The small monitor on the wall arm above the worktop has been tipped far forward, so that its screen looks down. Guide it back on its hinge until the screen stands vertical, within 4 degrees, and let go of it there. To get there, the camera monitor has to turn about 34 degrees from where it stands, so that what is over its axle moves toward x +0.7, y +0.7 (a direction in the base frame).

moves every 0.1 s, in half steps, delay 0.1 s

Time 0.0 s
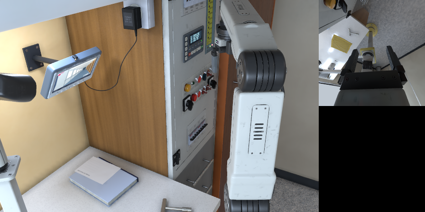C528 R548587465500600500598500521068

hold
R484500488501496502500
R458498471503492503500
R434496455504490507500
R421496440503488510500
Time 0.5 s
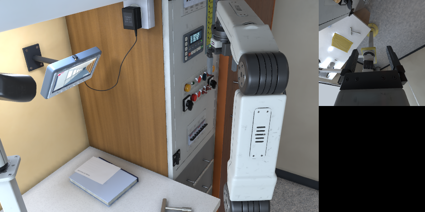C528 R543587461498600501597501525068

R414498436503486511500
R408500438503484511500
R402504446504484513500
R399506455504482513500
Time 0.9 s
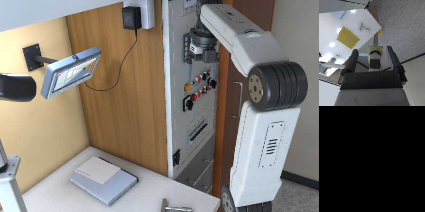C528 R524587448490599503593508535068

R396506460507480515500
R395506465508478514500
R392508468509478516500
R391508470512478517500
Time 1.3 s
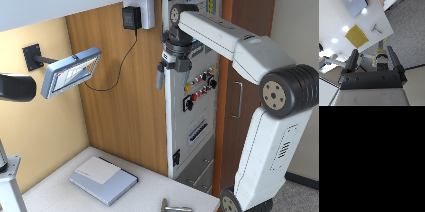C528 R502588440480598507586514549068

R392506474517478520500
R395504477520478523500
R404500485521480527500
R415498494523484528500
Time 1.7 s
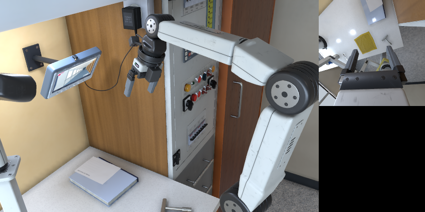C528 R480590434464592514574519564068

R424494504525486528500
R431492513525486528500
R437490519525488526500
R441486526527490525500
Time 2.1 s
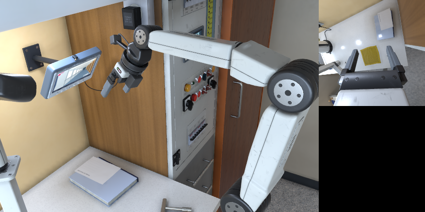C528 R464588435445580524563521575068

R445484531528492525500
R446484535530492524500
R450484536530494522500
R459484536527496519500
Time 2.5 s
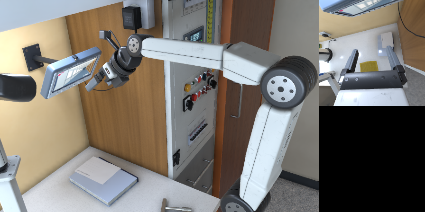C528 R453585442430563535555515582068

R469486528521498515500
R481490518514500510500
R490494509508500506500
hold
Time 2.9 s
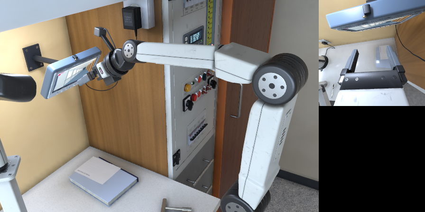C528 R447583447425551542553509584068

hold
R499500504502500499500
R487500521511502503500
R476496537519502509500
R473482535521502515500
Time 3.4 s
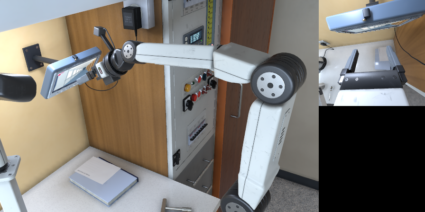C528 R446582449424548544553506585068

R477468528519502515500
R482464518511502509500
R486468510
R488470508501500502500
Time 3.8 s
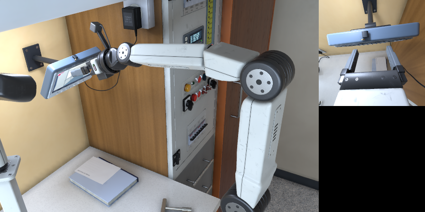C528 R441577455421535551554500584068

R488472508
R484466509
R483466512
R481472512
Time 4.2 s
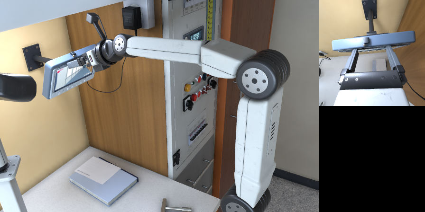C528 R439571456421535551554500584068

R483478512
R484484509
R488490508
hold
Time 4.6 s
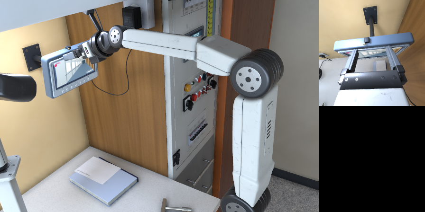C528 R436567458421535551554500584068

R493500504
hold
hold
R491498505
R489496505
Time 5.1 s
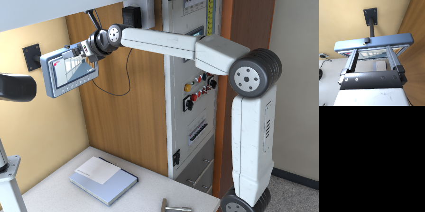C528 R436566458421535551554500584068

R489496505
R489496505
R489498505
hold
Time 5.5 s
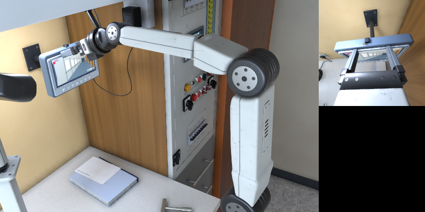C528 R435565459421535551554500584068

hold
hold
R508504493
R528506481
R553508467
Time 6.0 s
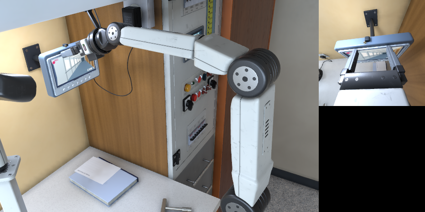C528 R436565458421534551554500584068

R565512459
R559512461
R544512472
R523508485
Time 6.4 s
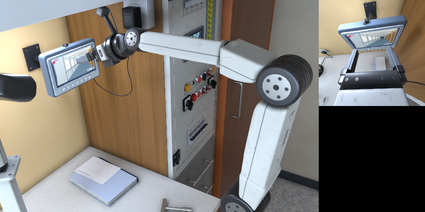C528 R448567450421534551554500584068

hold
hold
hold
hold
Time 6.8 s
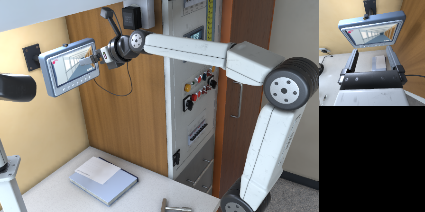C528 R450568449421534551554500584068

hold
hold
hold
hold
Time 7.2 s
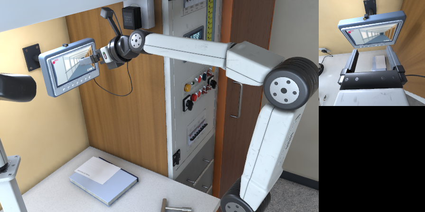C528 R450568449421534551554500584068

hold
hold
hold
hold
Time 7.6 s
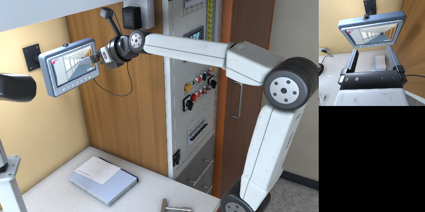C528 R450568449421534551554500584068

done
